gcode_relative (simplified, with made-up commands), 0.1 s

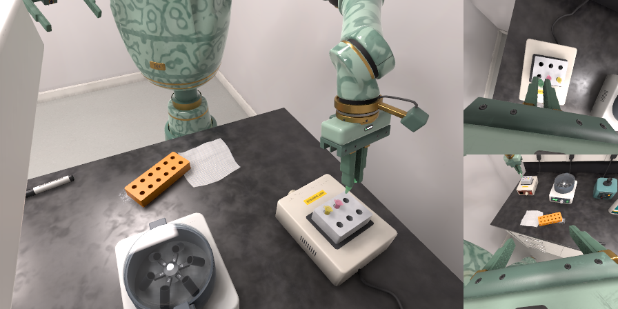R 377 -28 334, 25 75 -62, 95 -30 2, 110. L 476 632 154, 19 21 -96, 77 -64 1, 12. Camera 870 557 540, -67 -28 -69, -36 93 -2

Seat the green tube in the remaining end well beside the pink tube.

T2 G91 G1 X0.3 Y1.8 Z-3.3 A0.0 B0.0 C0.0 S7.5
